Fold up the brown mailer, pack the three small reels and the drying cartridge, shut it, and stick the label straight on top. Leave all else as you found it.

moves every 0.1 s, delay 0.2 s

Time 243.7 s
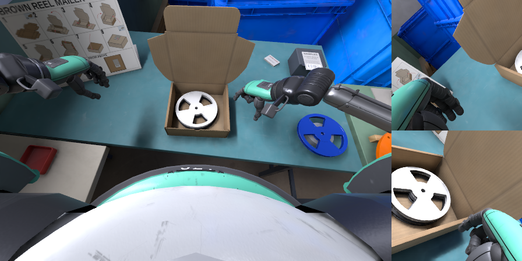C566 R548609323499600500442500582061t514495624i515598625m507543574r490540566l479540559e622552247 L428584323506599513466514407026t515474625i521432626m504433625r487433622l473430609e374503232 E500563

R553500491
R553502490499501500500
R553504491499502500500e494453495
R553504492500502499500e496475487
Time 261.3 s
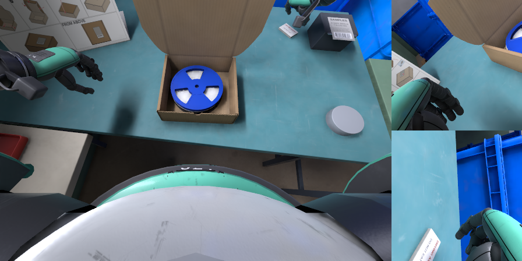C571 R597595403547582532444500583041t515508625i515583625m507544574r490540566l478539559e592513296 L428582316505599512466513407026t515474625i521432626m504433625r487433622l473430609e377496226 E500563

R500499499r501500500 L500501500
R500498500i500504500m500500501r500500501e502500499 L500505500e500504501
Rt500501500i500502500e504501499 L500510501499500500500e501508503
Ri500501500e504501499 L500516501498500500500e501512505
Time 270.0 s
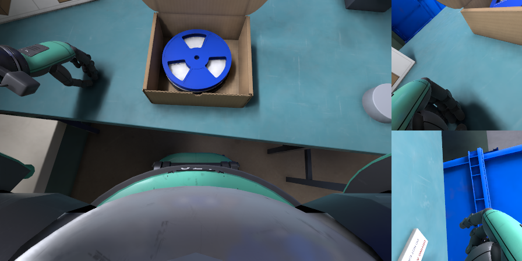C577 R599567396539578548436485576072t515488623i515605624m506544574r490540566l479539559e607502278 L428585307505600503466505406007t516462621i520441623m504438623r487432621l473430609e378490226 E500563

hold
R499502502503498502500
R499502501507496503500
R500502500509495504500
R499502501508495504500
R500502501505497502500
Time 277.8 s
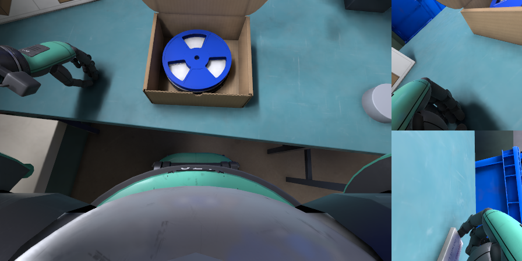C576 R598585397541582541430499572046t514505624i514587625m506544574r490540566l479539559e605513284 L428585307505600503466505406007t516462621i520441623m504438623r487432621l473430609e378491226 E500563

Rt504524498m500500497r500500497l501500497
Rt504524498i502476498m500500497r500500497l501501497
Rm500500497r500500497
Rm500500497r500500497l500500498
Rm500500497r500500497l500500498
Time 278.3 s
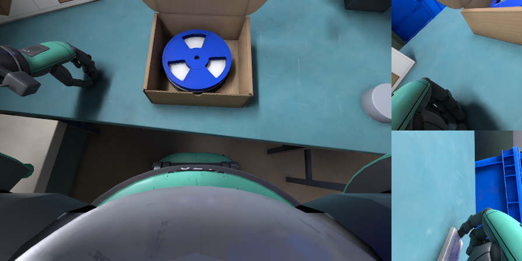C576 R598584397541582541430499572044t514506624i515586625m506544571r490540563l479539557e605513284 L428585307505600503466505406007t516462621i520441623m504438623r487432621l473430609e378491226 E500563

hold
Rm500500497r500501497l500501498
R500503501
R500489502
R499472502t505524498m500501498r499501499l500501499
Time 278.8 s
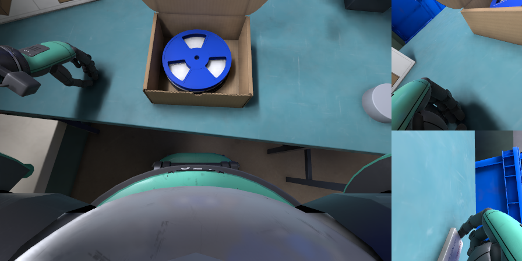C577 R598584397541582541430499572044t513506624i514585625m506544566r490540559l479540553e605513284 L428585307505600503466505406007t516462621i520441623m504438623r487432621l473430609e378491226 E500563

R498454502
R498448499t501524498i502477497l500501499
R493457488r500501499
R487473474
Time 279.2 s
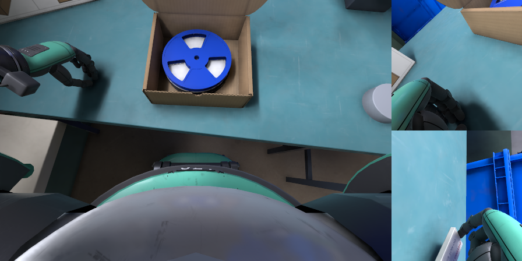C577 R598573396541582540430500572044t517506624i514585625m506545563r490541557l478541552e606509282 L428585307505600503466505406007t516462621i520441623m504438623r487432621l473430609e378491226 E500563

R482489460
R479498451
R477502447t499524498r500501499
R475503446
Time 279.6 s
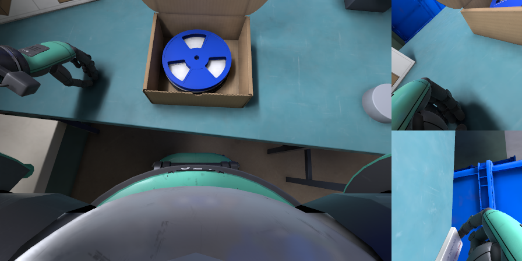C577 R594560385541581541430499572044t517506624i514585625m506545563r490542556l478542551e612500271 L428585307505600503466505406007t516462621i520441623m504438623r487432621l473430609e378491226 E500563

R475503446
R476502447
R476502447
R476502447499501500500
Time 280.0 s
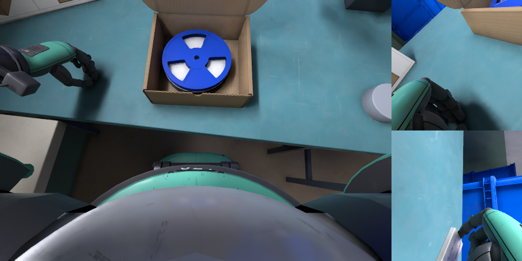C577 R586560365541581541431499572044t516506624i514585625m506545563r490543556l478542551e621503254 L428585307505600503466505406007t516462621i520441623m504438623r487432621l473430609e378491226 E500563

R476502447
R476502448e502556472
R482502462e499537480
R492502484e499513492
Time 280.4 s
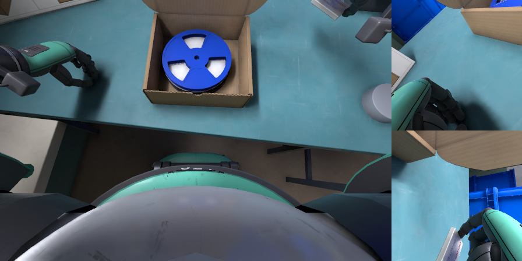C577 R575560338541581541431499573044t515506624i514585625m506545563r490543556l478542551e627523239 L428585307505600503466505406007t516462621i520441623m504438623r487432621l473430609e378491226 E500563

R498502498
hold
hold
hold
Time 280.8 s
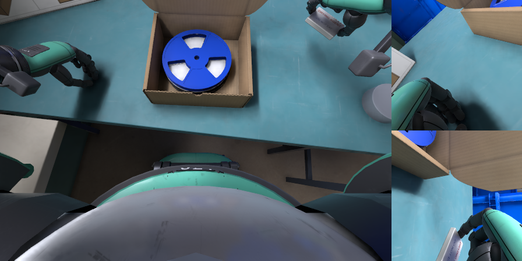C577 R571561328542582540431499573044t515506624i514585625m506545563r490543556l478542551e627533233 L428585307505600503466505406007t516462621i520441623m504438623r487432621l473430609e378491226 E500563

hold
L498514500
R499502502e500492499 Le491514504
Re500486498 Le489516504
Re500482498 Le488517504
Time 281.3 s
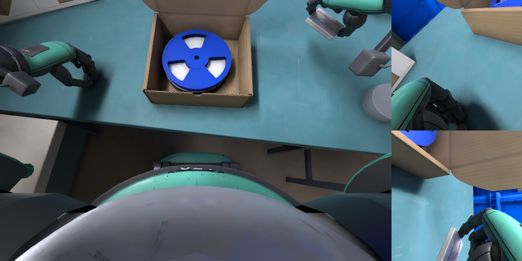C576 R571561328542582540431500573044t515506624i514585625m506545563r490543556l478542551e627533234 L428586307505600503466505406007t516462621i520441623m504438623r487432621l473430609e378491226 E500563

R499502501499500500500e500481498 L498515499e489517504
R499501502e501477499 Le489516504
Rt499524498i503477498e501472500 Le490516504
R498502502e501466501 Le491515504
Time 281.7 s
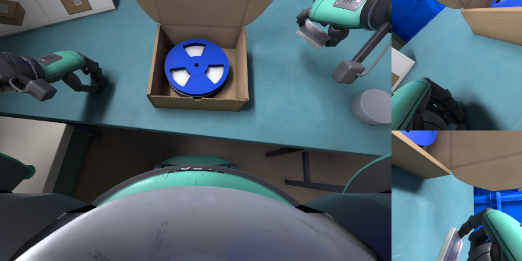C575 R571568331542582539432500573044t515506624i514585625m506545563r490543556l478542551e627532235 L428592310505600503466505406008t516462621i520441623m504438623r487432621l473430609e375499229 E500563

Re500461503 Le492514505
R499501501e499456506 Le494513504
Rt503524498i502477497e498452509 L499515499e496512504
Re496454511 Le497511504
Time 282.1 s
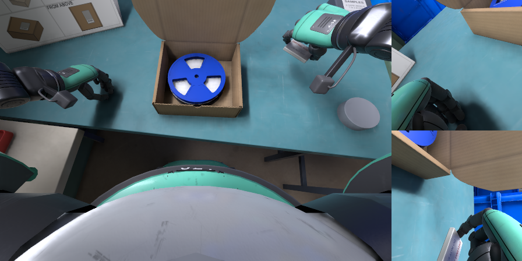C572 R571577335542582539432500573044t513506624i515585626m506545563r490543556l478542551e627527240 L428601314505600503466505406008t516462621i520441623m504438623r487432621l473430609e372511234 E500563

Re496463511 Le498510503
Re496472510 Le500509502
Re496475510 Le500508502
R499501501e495474511 Le501507503
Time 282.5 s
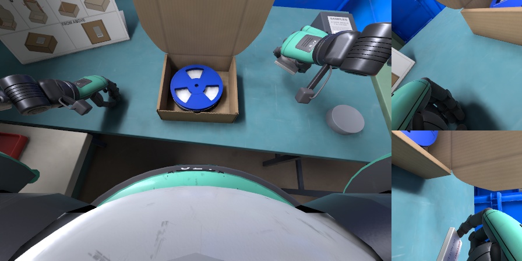C570 R571586338542582539432500573044t514506624i516585626m506545563r490543556l478542551e626517248 L428610318505600503466505406008t516462621i520441623m504438623r487432621l473430609e371520237 E500563

Re494473512 L499515498e502506503
R499501501e494475512 Le503506502
Re494478511 Le503505502
R499500501t503524498i500477497e495483509 Le504505502
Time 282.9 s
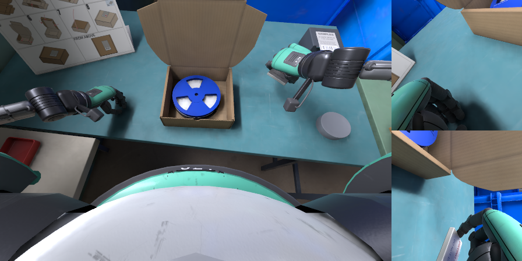C568 R571594341542582540431500573044t514506624i516585626m506545563r490543556l478542551e624514256 L428618321506600503466505406009t516463621i520440624m504437623r487432621l473430609e371529241 E500563

R499501501499500500500e496486508 Le504505501
R500499502e496488507 L499514498e504505501
Re497492505 Le504505501
hold
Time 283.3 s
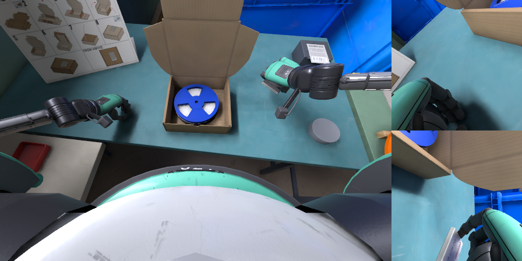C567 R571604344542582539432500573044t516506624i514585625m506545563r490543556l478542551e622516263 L428628324506600503466505406009t516463621i520440624m504437623r487432621l473430609e372537244 E500563

Re499495502
hold
hold
hold
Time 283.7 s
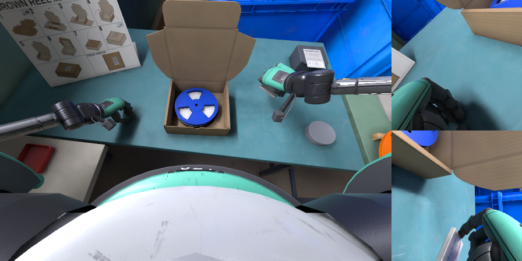C566 R571608345542582539432500573044t516506624i514585625m506545563r490543556l478542551e621517266 L428632325506600503466505406010t516463621i520440624m504437623r487432621l473430609e372540245 E500563

hold
R491499483e500496497
R482499466500501500500t500525498i503477498e500490498
R471499467e494491511
R464500477499501500500e480487532
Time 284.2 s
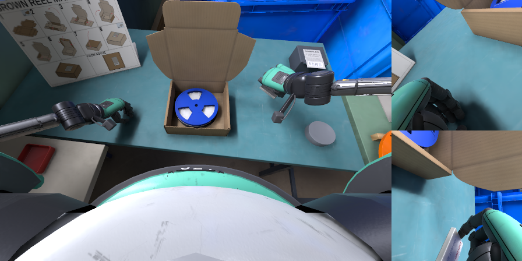C566 R570608342542582539431500573044t516506624i514585625m506545563r490543556l478542551e621516266 L428632325506600503466505406010t516463621i520440624m504437623r487432621l473430609e372540245 E500563

R464502489e470483543
R467500499499501499500e468486541
R469500503e472496533
R470500504e475501527
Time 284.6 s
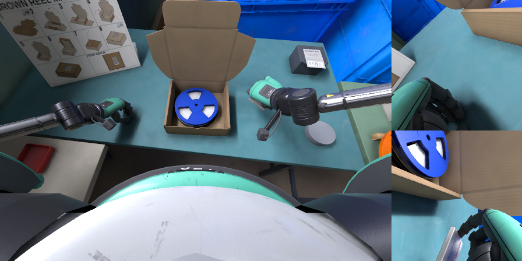C566 R557608331542582539432500574044t515507624i515586626m506545563r490543556l478542551e613510276 L428632325506600504466505406010t516463621i520440624m504437623r487432621l473430609e372540245 E500563

R471501504500501500500e476501525
R471500505
R470500505
R473501504
